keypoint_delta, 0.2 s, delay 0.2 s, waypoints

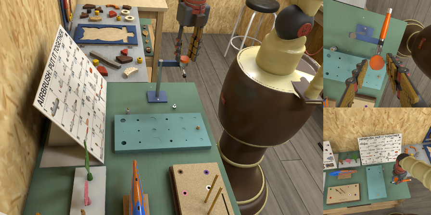R 130 478 789, 0 100 0, 91 0 42, 43. Base. Camera 713, 7 68 73, 100 -10 0

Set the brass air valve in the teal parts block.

R463472469499499500499500500 B500499500
